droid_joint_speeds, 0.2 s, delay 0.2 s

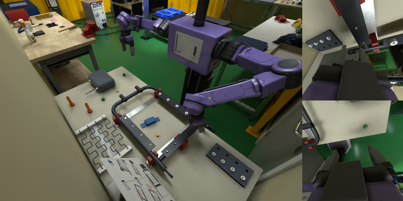R joints 150 96 50 134 -27 -138 94, 340 -350 253, 0 0 -100, 0 -100 0, 94. L joints 123 62 42 113 -45 -108 41, 398 344 121, -29 20 -93, -58 -81 1, 40. Torso joints 754. Base. Camera 848 488 750, -45 -52 -73, -75 66 -2

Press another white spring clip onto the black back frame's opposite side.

[0.00, 0.00, 0.00, 0.00, 0.00, 0.00, 0.00, 0.00, -0.18, 0.37, 0.02, -0.10, -0.77, 0.32, -1.37, 0.58, 0.000, 0.000, 0.000, 0.00]
